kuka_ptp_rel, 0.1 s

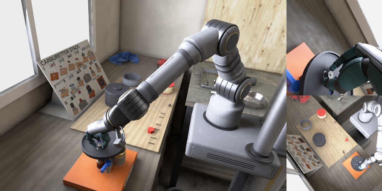R joints -54 35 -2 89 -47 48 77, 442 344 967, 1 -18 -98, 100 3 0, 10, tips 13 24 104, 13 55 105, 5 37 62. Torso joints 586. Base. Camera 209 779 1430, 21 -84 -49, -95 -29 9

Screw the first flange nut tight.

PTP_REL {A1 1.10, A2 -0.84, A3 0.58, A4 1.38, A5 -0.49, A6 -2.84, A7 -2.95}
GRIP(9.9)
